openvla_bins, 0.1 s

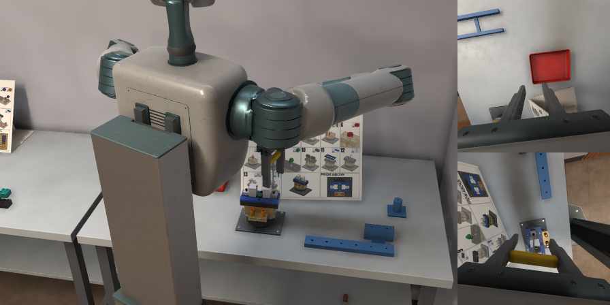R 141 75 1749, 4 85 52, -53 46 -71, 79. L -40 31 1954, 4 85 52, 23 -51 83, 42. Base. Camera 2019, -4 -85 -52

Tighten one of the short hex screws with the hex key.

128 130 130 128 128 128 138 128 128 128 128 128 128 84 128 128 128
